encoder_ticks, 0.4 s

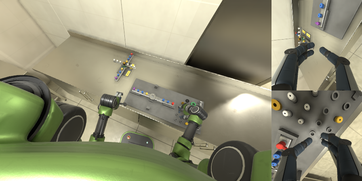R joints 22 -12 107 28 -71 128, 413 -307 85, -6 -3 -100, -89 -46 7, 23, tips 0 -21 145, 12 19 147, -12 20 147. L joints 0 -30 136 0 -96 0, 394 220 212, 77 0 -64, -64 0 -77, 13, tips 0 16 145, 12 -14 146, -12 -14 146. Torso joints 824. Base. Camera 94 16 941, 46 12 -88, 24 -97 0
2293,1912,3263,2366,1235,3500,23,0,-21,145,12,19,147,-12,20,147,2046,1712,3592,2049,954,2050,13,0,16,145,12,-14,146,-12,-14,146,824,0,0,2048

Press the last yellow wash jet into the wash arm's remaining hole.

2474,1900,3241,2424,1176,3326,24,0,-21,145,12,19,147,-12,20,147,2046,1712,3592,2048,954,2050,13,0,16,145,12,-15,147,-12,-15,147,824,0,0,2048
